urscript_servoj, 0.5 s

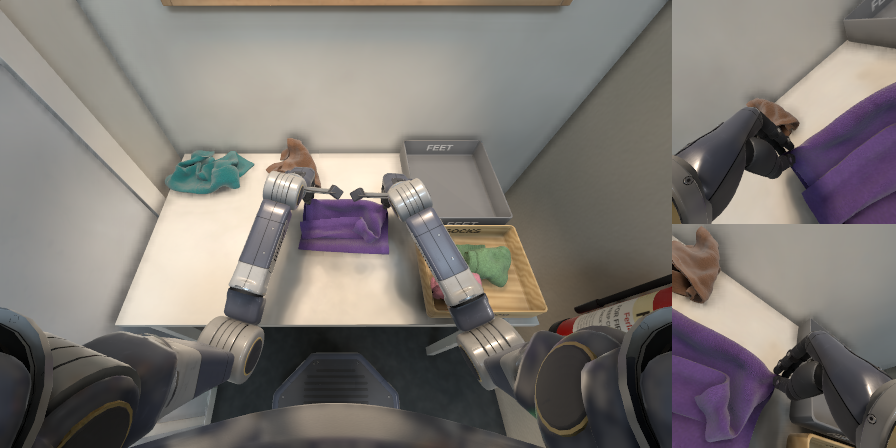R joints 28 21 -50 89 -6 -64 32, 560 -141 890, 12 -1 -99, 99 -9 12, 0, tips 16 35 124, 22 50 126, 4 50 125, -13 47 122, -28 49 109. L joints -18 21 2 82 -9 -60 13, 580 76 890, 12 -1 -99, -99 8 -12, 2, tips 15 -32 124, 22 -50 125, 4 -48 126, -13 -47 122, -28 -49 109. Torso joints 661. Base. Head 0 58. Camera 102 0 1507, 53 0 -85, 0 -100 0
servoj([0.4812, 0.3725, -0.8776, 1.5598, -0.1004, -1.1247, 0.5638]) # right
rq_move(254) # right
set_thumb([0.016, 0.035, 0.124]) # right
set_index([0.022, 0.050, 0.126]) # right
set_middle([0.004, 0.050, 0.125]) # right
set_ring([-0.013, 0.047, 0.122]) # right
set_little([-0.028, 0.049, 0.109]) # right
servoj([-0.3080, 0.3735, 0.0288, 1.4295, -0.1622, -1.0526, 0.2210]) # left
rq_move(250) # left
set_thumb([0.015, -0.032, 0.124]) # left
set_index([0.022, -0.050, 0.125]) # left
set_middle([0.004, -0.048, 0.126]) # left
set_ring([-0.013, -0.047, 0.122]) # left
set_little([-0.028, -0.049, 0.109]) # left
set_torso([0.661])
set_base([0.000, 0.000, 0.0000])
set_head([-0.0012, 1.0122])

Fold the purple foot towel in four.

servoj([0.5215, 0.3417, -0.8770, 1.7026, -0.1005, -1.1243, 0.4704]) # right
rq_move(255) # right
set_thumb([0.016, 0.053, 0.118]) # right
set_index([0.020, 0.040, 0.121]) # right
set_middle([0.005, 0.045, 0.123]) # right
servoj([-0.3205, 0.3220, 0.0217, 1.6051, -0.2046, -1.0842, 0.2510]) # left
rq_move(255) # left
set_thumb([0.017, -0.051, 0.118]) # left
set_index([0.020, -0.039, 0.121]) # left
set_middle([0.004, -0.043, 0.123]) # left
set_base([0.000, 0.000, -0.0003])
